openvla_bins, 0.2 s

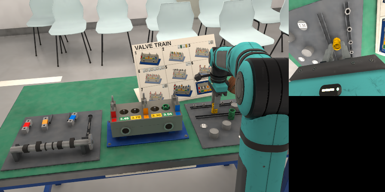R 314 35 1176, 5 85 53, -10 -53 84, 25. Camera 1500, -5 -85 -53

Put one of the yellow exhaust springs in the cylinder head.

127 115 120 128 128 128 0
